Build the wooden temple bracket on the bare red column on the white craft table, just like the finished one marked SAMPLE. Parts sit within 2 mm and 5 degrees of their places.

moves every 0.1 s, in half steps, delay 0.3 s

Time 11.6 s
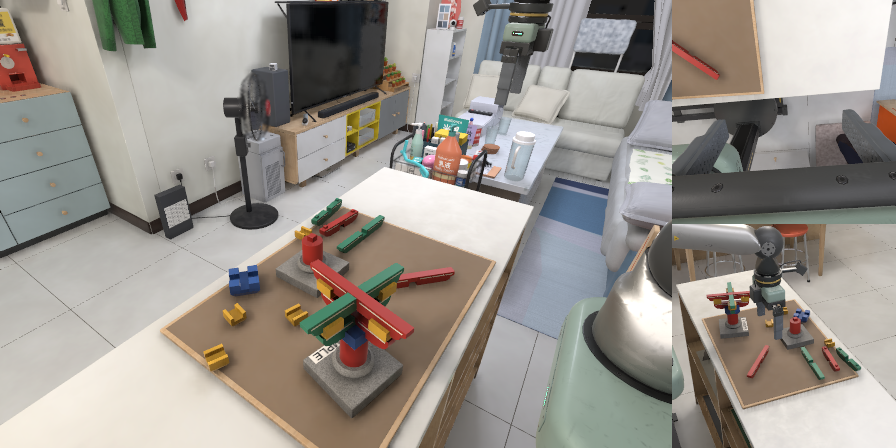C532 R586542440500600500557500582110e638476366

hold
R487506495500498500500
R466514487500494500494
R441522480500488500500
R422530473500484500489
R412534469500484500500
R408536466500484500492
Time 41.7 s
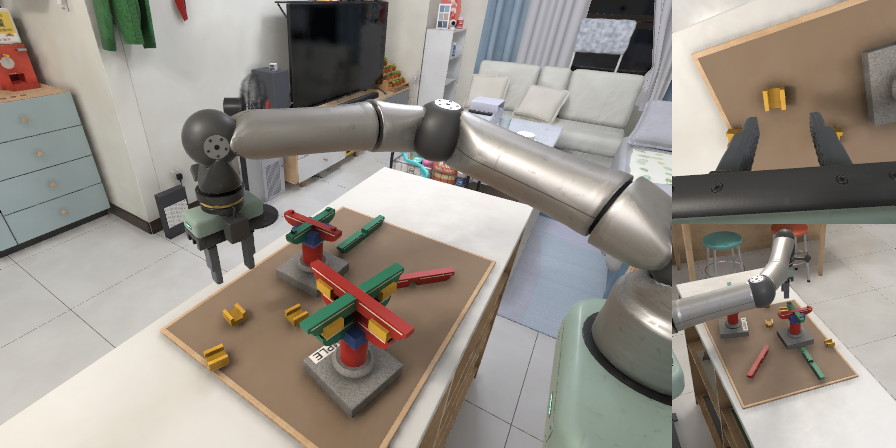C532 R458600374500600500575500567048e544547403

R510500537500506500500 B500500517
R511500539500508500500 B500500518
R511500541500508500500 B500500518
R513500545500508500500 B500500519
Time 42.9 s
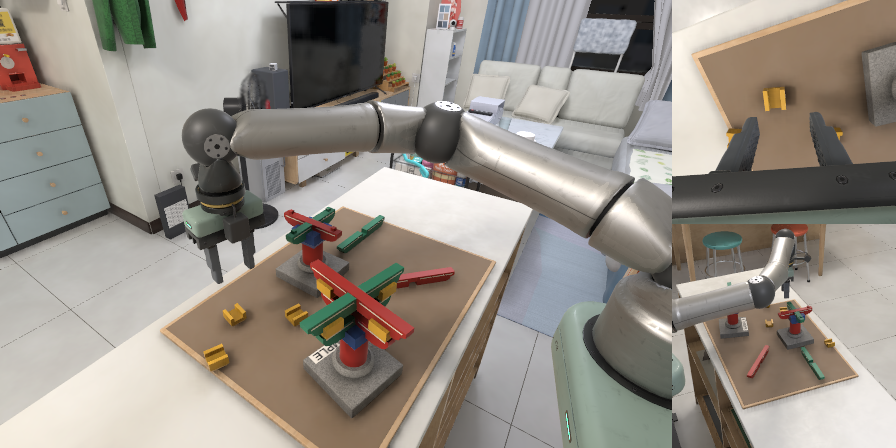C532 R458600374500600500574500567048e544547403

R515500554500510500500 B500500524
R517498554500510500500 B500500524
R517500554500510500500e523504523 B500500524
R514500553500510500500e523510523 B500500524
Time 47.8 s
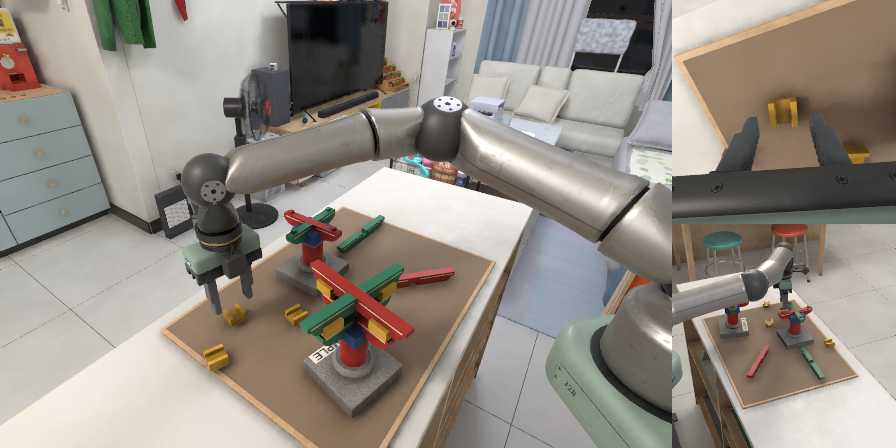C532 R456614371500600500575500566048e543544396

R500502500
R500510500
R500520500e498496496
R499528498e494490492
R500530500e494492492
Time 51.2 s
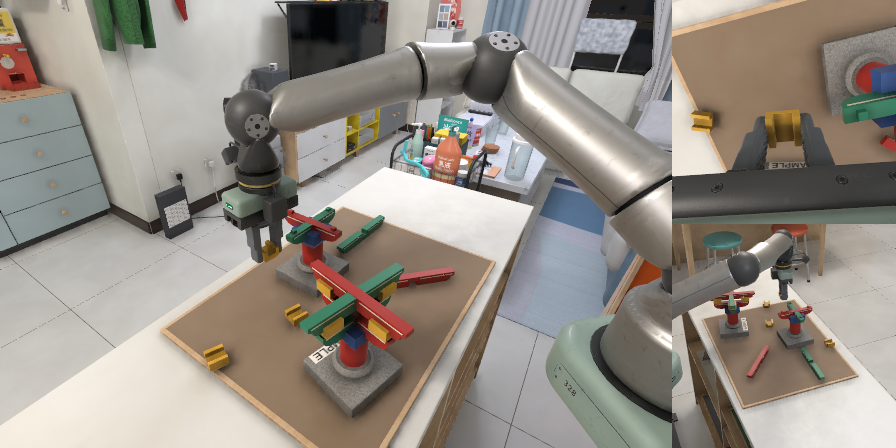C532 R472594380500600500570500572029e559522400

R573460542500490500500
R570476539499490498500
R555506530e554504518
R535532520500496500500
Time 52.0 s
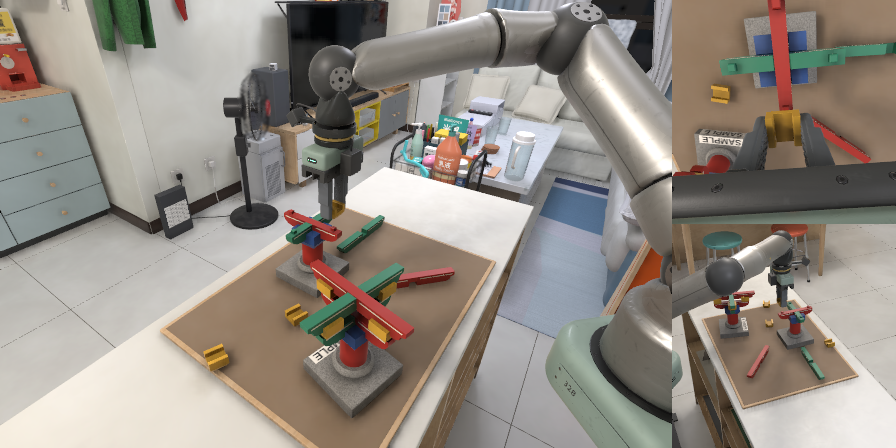C532 R500584396500600500559500580029e589512408

R500500500
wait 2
R500504500
R498506501
R498508501
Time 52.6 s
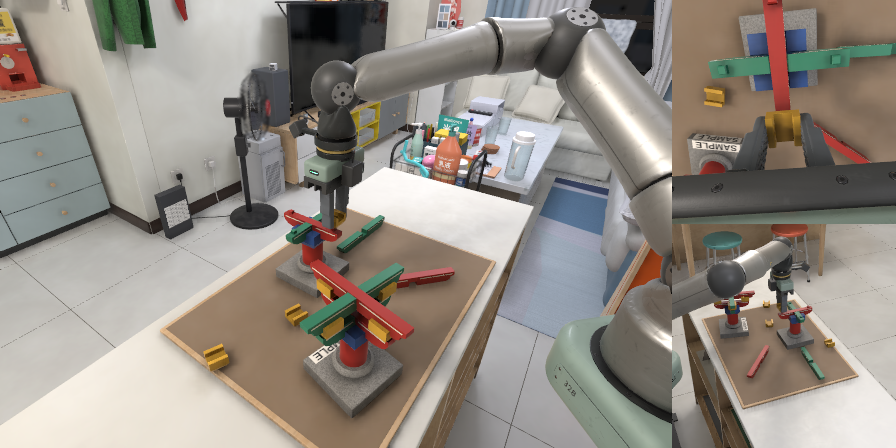C532 R501587397500600500560500580029e589514409

R500508500
R500508500
R500508500
R500508500
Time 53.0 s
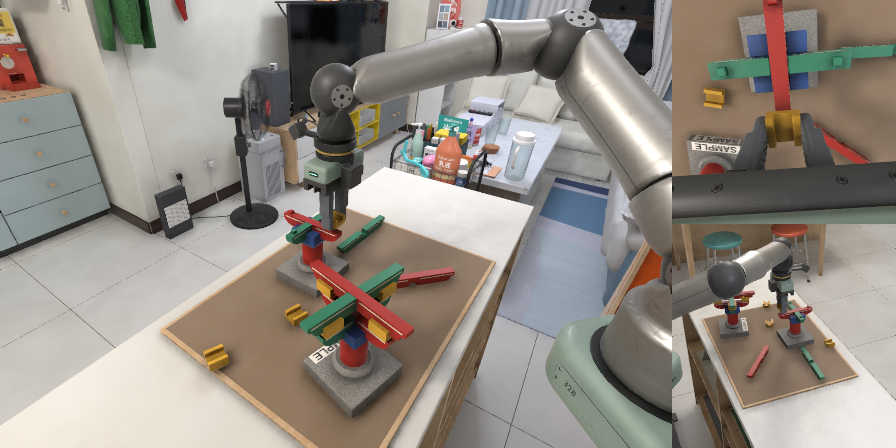C532 R500589397500600500560500580029e589515409

R500506500
R499504498
hold
R500500500
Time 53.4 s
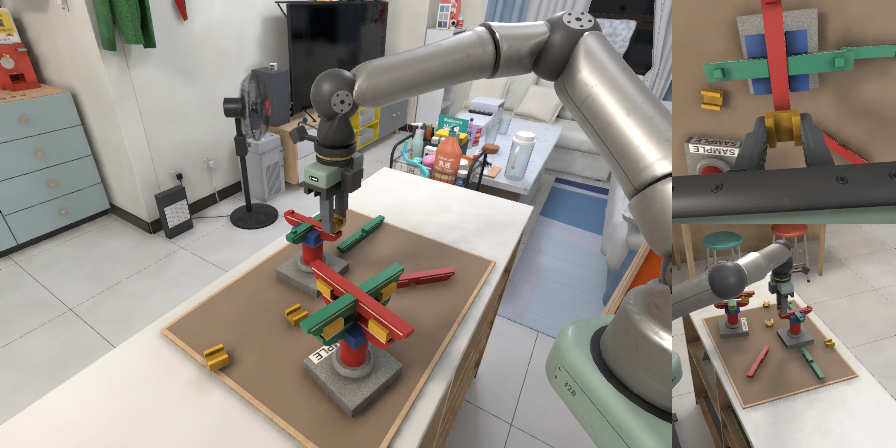C532 R500590397500600500560500580029e589515410

hold
R500500500500500500515
hold
hold
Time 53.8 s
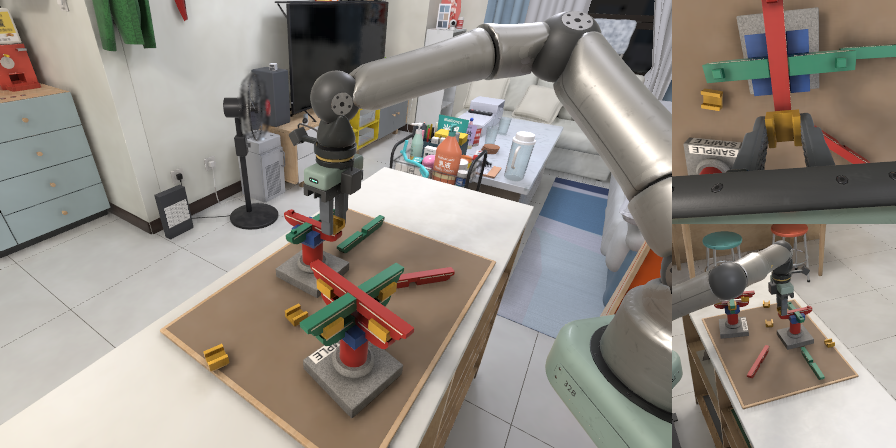C532 R500591397500600500560500580029e588515410

hold
R500496500
R499476498
R496456495500496500500
R484450483500488500500
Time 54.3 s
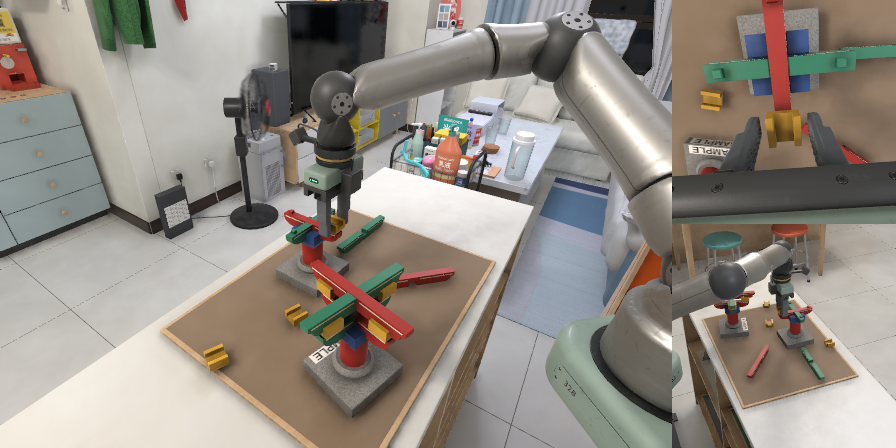C532 R500591397500600500560500580044e588515410

R469454470500478500500
R459474457500470500500
R455496452500466500503e447518495
R452510451500464500500
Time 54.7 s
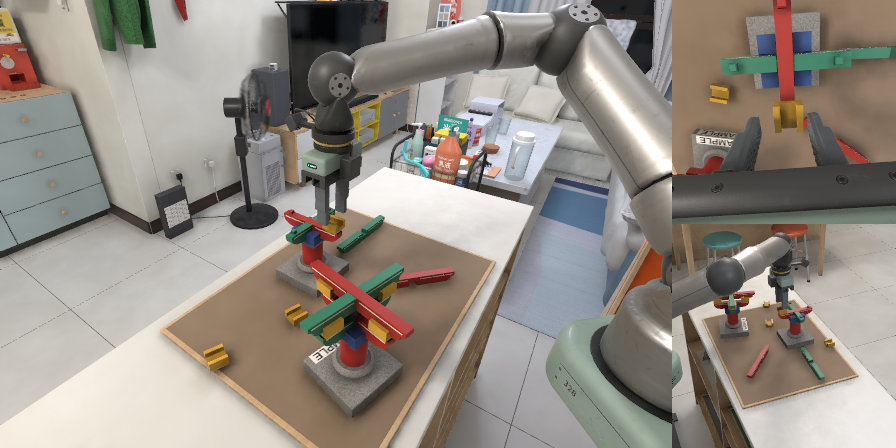C532 R500584396500600500558500582044e588512408

R451516449500464500500
R451520449500464500500
R451526449500464500500
R452530451500464500500
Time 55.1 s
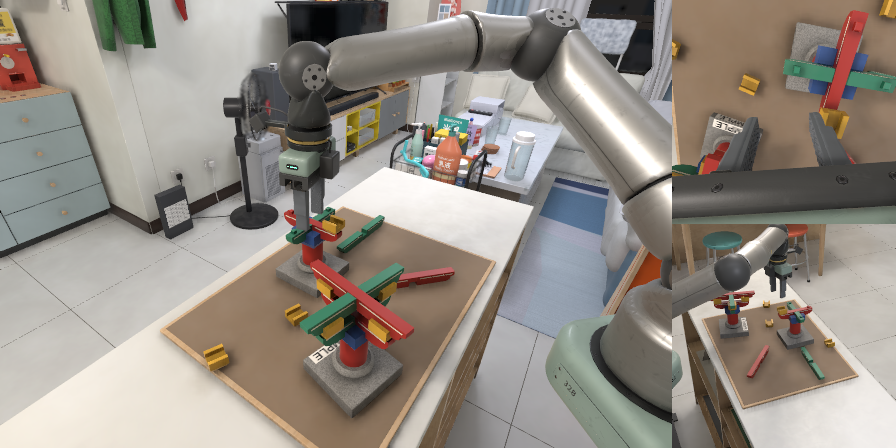C532 R490580386500600500537500593047e577515406

R452530451500464500500
R451532449500464500500
R451536449500466500500
R451540449498466501500
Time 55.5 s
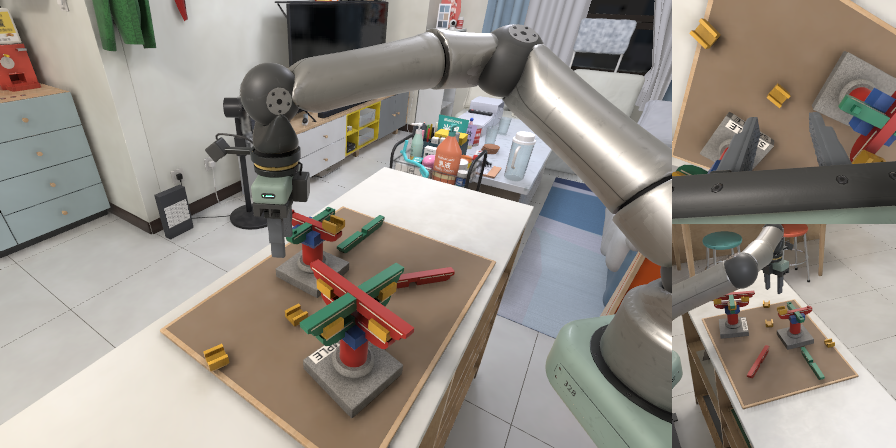C532 R478586373500600500506500600047e564520402

R452540451499464503500e446542476
R452546451501464502500e445530465
R452552451500464500500e448520457
R458558455500468500500e452514456
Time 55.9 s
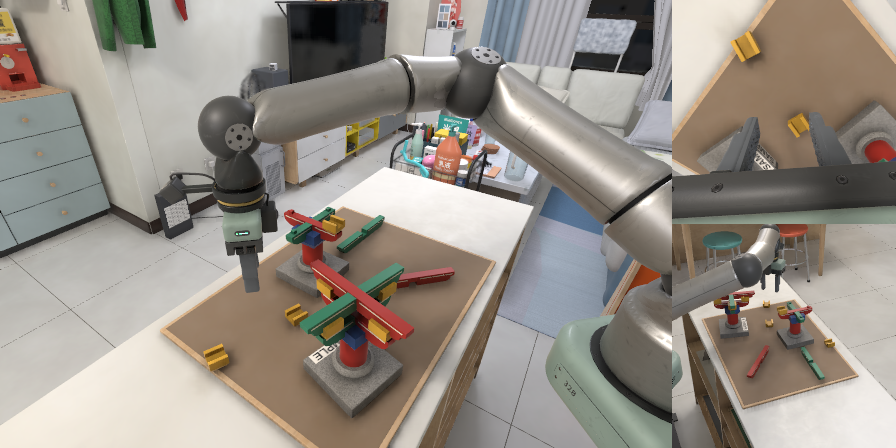C532 R467594362501600499478501598047e550528397

R465562465501474502500e462516462
R480552478501484502500e474516476
R491538491e489510490
R497520499e498498495
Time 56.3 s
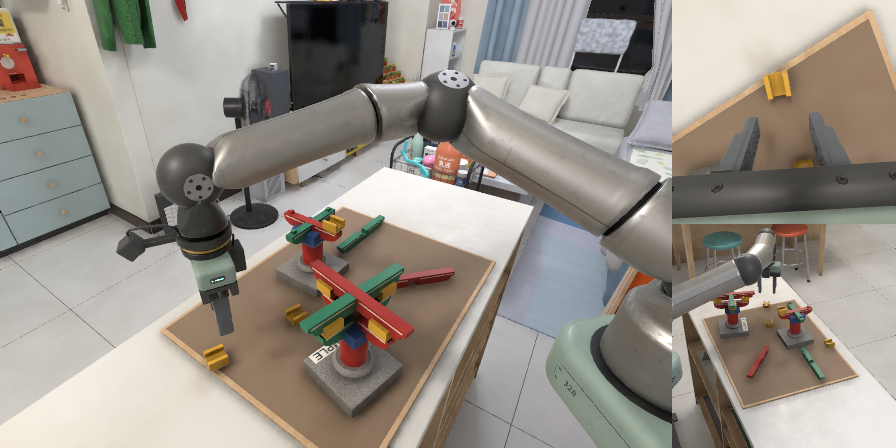C532 R458604352501600499455501589047e539533388

hold
hold
hold
R500510500
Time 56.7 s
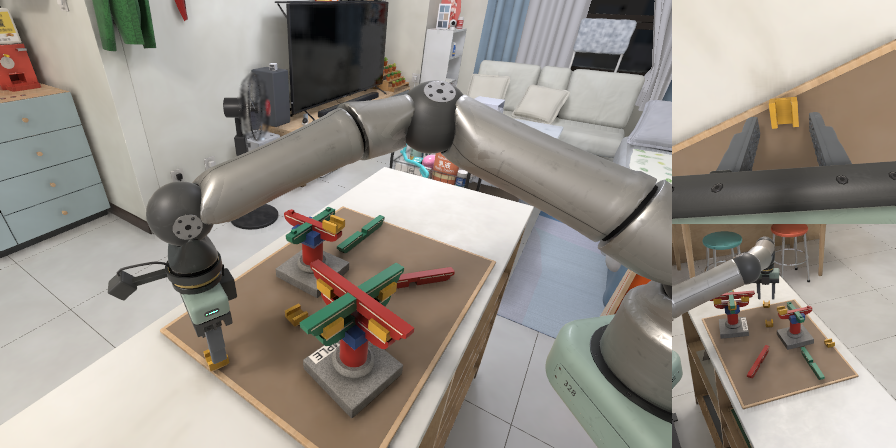C532 R454614348500600500447500585047e535536384

R500520500
R500528500
R500532500e497506497
R501528502e495498493
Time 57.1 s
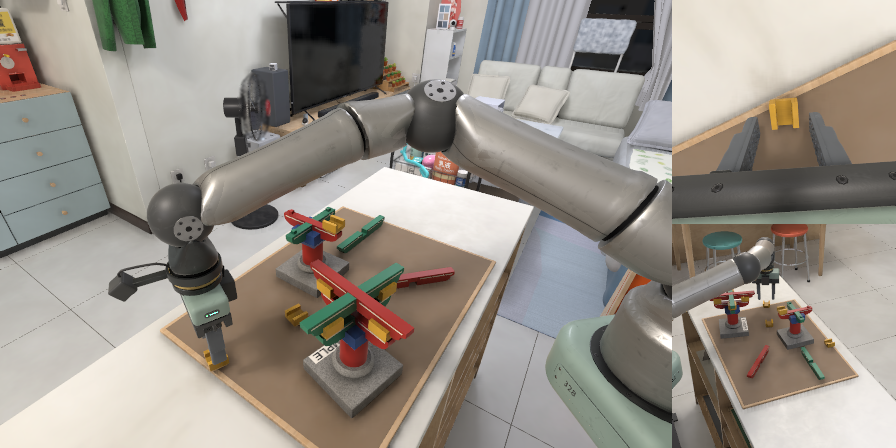C532 R454615348500600500447500585047e535536384

R500518500e497494493
hold
R500502500
hold
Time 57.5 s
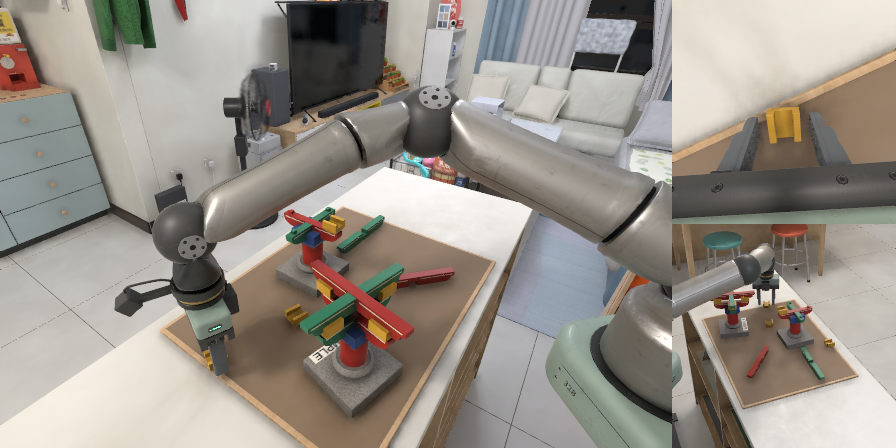C532 R454621348500600500447500585047e534537383

R500502500500500500460
R500502500500500500460
R500500500500500500460
R500500500500500500490
R500488500500500500490
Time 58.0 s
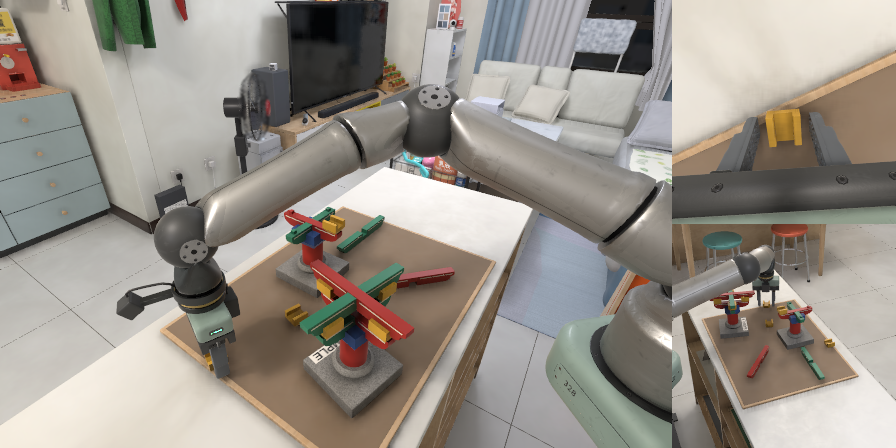C532 R454623348500600500447500585047e534537383

R498468501500500500490
R501456502
R500456500
R500468500
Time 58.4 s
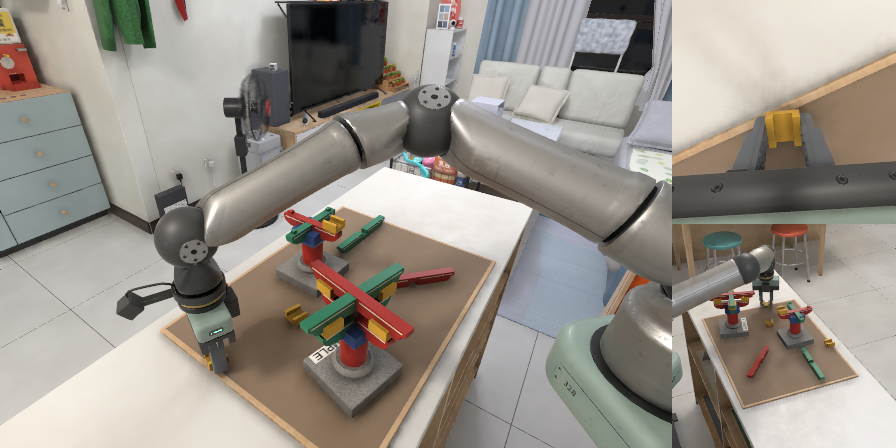C532 R454622348500600500447500585029e534536383

R500486500
hold
R500500500
hold
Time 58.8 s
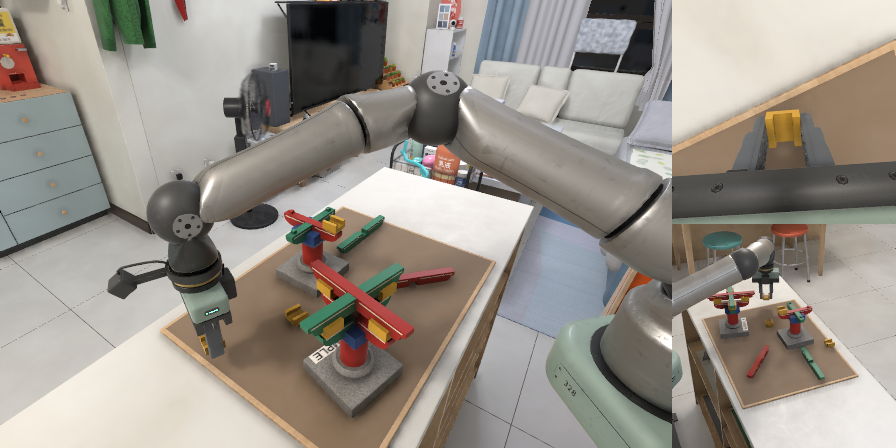C532 R454613348500600500447500585029e535532382

R504492509500498500500
R514478522500494500500
R523460538500490500500
R532446553500488500500
R539438564500486500500
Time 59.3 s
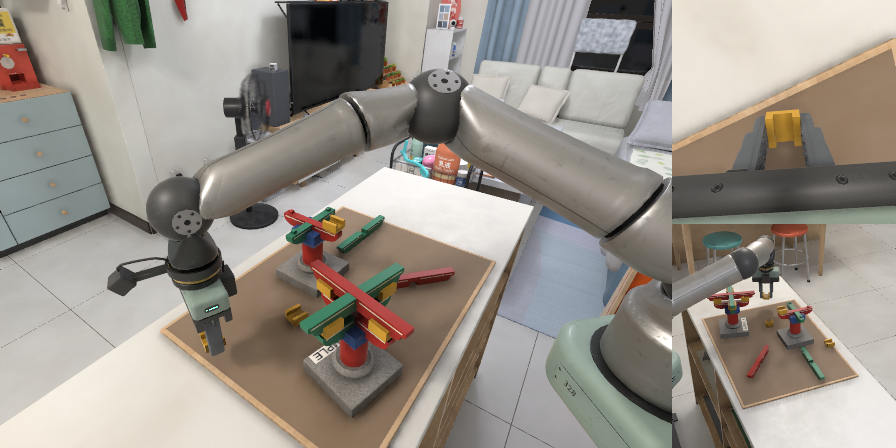C532 R454613348500600500447500585029e536531383

R541436567499484498500
R541438567499484498500
R541440567500484500500
R541442569500484500500
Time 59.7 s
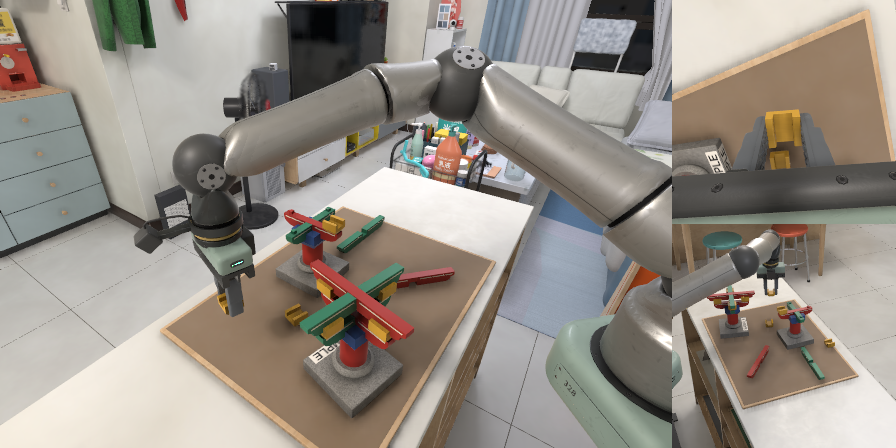C532 R461601360500600500439500579029e545524390

R542444571500484500500
R544452570500484500500
R544462570499484498500
R536486561499486498500
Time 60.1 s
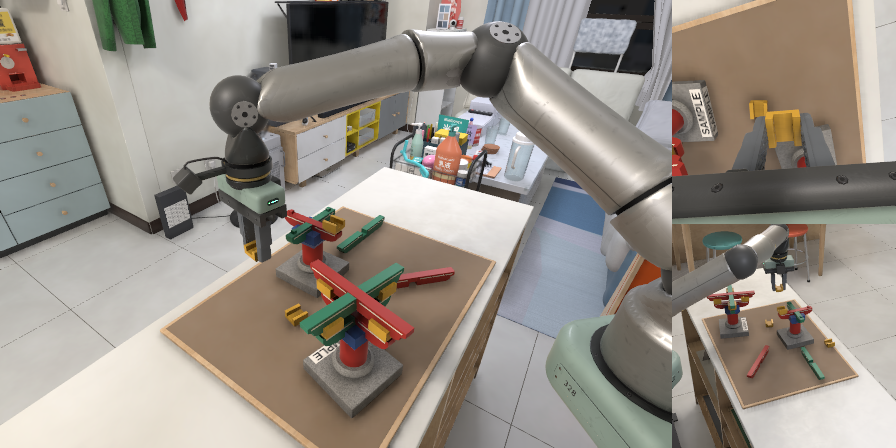C532 R469589374500600500431500572029e558518397

R526518545500490500500
R516538526500492500500
R507540512
R501528502502500499500
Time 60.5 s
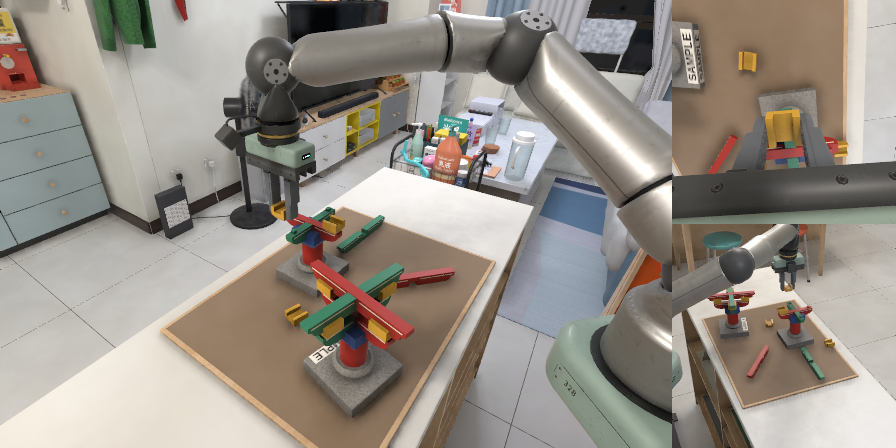C532 R479579389500600499422501563029e569515402

hold
R500502500
hold
R500500500
